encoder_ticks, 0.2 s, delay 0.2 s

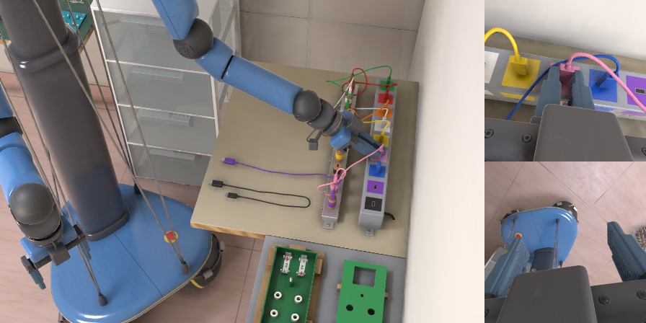R joints 7 4 112 0 -115 -7, 442 -261 221, 0 0 -100, 0 -100 0, 94. L joints 33 11 59 -21 -16 24, 552 544 82, 63 52 -57, 64 -77 0, 15. Torso joints 818. Base. Camera 1222 -356 1387, -51 37 -78, 62 79 -3
2130,2090,3319,2048,737,1966,94,2420,2174,2720,1812,1866,2321,15,818,0,0,2048

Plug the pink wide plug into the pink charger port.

2130,2090,3319,2048,738,1966,94,2420,2173,2722,1815,1864,2318,30,818,0,0,2048
